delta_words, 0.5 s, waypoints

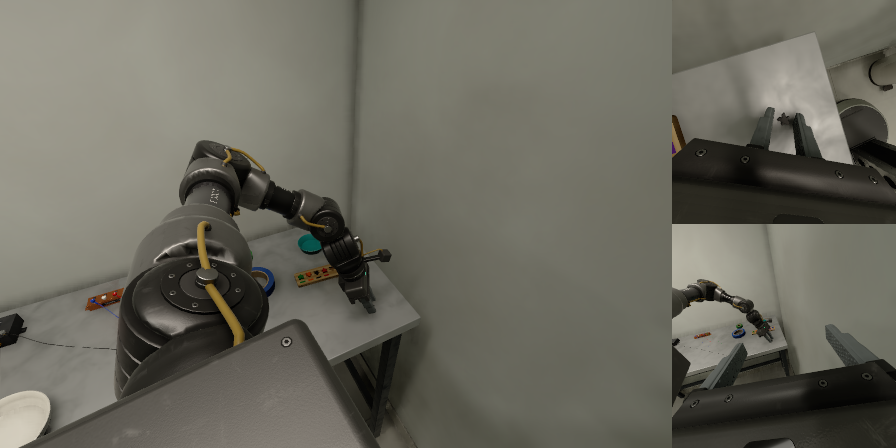R 357 229 39, -23 20 95, 96 -8 26, 110. L 91 656 524, 40 92 -3, -8 0 -100, 27. Camera 675, 0 60 80, 100 0 0

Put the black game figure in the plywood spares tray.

R right 0 tipaway 0 L up 1 ccw 1 close 12
